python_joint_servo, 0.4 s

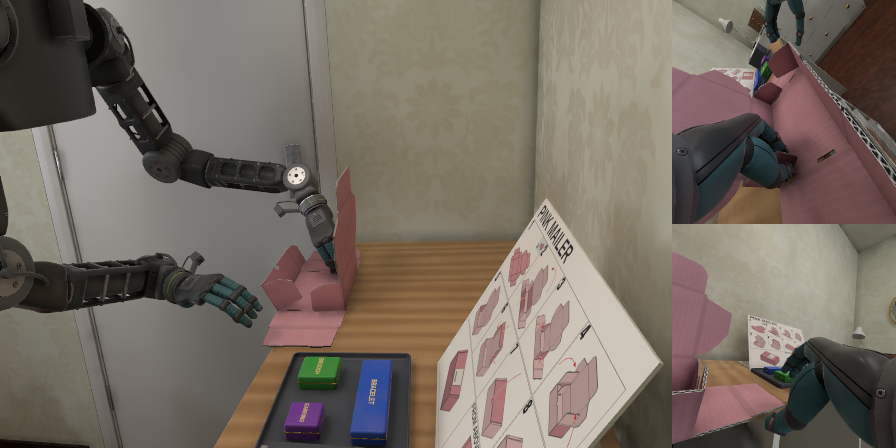R joints 0 13 -70 84 -75 -101 137, 360 -90 863, 76 -20 -62, 34 -69 64, 65, tips 15 7 124, 21 87 125, 4 87 125, -13 88 122. L joints 9 27 -24 85 62 -52 -90, 521 182 838, 42 1 -91, -5 100 -1, 0, tips 18 -43 122, 22 -55 123, 5 -53 124, -12 -53 120. Torso joints 658. Base. Camera 535 -976 1283, -1 96 -28, 100 -1 -7
right.servo_j([-0.005, 0.229, -1.219, 1.473, -1.307, -1.767, 2.392])
right.gripper.move(0.065)
right.move_thumb(0.015, 0.007, 0.124)
right.move_index(0.021, 0.087, 0.125)
right.move_middle(0.004, 0.087, 0.125)
right.move_ring(-0.013, 0.088, 0.122)
left.servo_j([0.162, 0.467, -0.418, 1.487, 1.087, -0.911, -1.566])
left.gripper.move(0.000)
left.move_thumb(0.018, -0.043, 0.122)
left.move_index(0.022, -0.055, 0.123)
left.move_middle(0.005, -0.053, 0.124)
left.move_ring(-0.012, -0.053, 0.120)
torso.move(0.658)
base.move(0.000, 0.000, 0.000)

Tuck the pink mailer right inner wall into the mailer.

right.servo_j([-0.019, 0.211, -1.194, 1.447, -1.307, -1.790, 2.481])
right.gripper.move(0.067)
right.move_thumb(0.015, 0.006, 0.124)
right.move_index(0.021, 0.088, 0.125)
left.servo_j([0.166, 0.455, -0.428, 1.444, 1.081, -0.895, -1.592])
left.move_thumb(0.018, -0.064, 0.112)
left.move_index(0.020, -0.043, 0.119)
left.move_middle(0.005, -0.049, 0.122)
torso.move(0.657)
